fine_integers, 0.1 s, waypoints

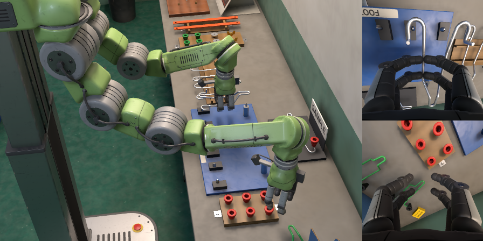R 581 -360 120, 0 0 -100, 58 82 0, 36, tips 18 -26 147, 18 26 147, -18 26 147, -18 -26 147. L 510 124 79, 0 12 -99, 1 99 12, 0, tips 20 8 131, 18 -7 131, -18 -6 131, -18 8 131. Base. Camera 261 -1222 1179, 5 76 -65, 99 -11 -4
58117,-35953,11998,-9544,-29911,-17,3580,1842,-2609,14680,1842,2571,14679,-1842,2571,14679,-1842,-2568,14679,51015,12437,7882,136,31343,1879,0,1959,846,13070,1842,-667,13074,-1842,-649,13083,-1842,848,13101,0,0,0

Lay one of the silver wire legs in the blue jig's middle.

58112,-35978,11986,-9544,-29941,-29,3668,1842,-2627,14683,1842,2593,14689,-1842,2593,14689,-1842,-2591,14690,50961,2971,7809,196,31400,1367,0,1885,-1231,11355,1842,2459,10174,-1842,2329,10382,-1842,-2270,10294,-21,43,0
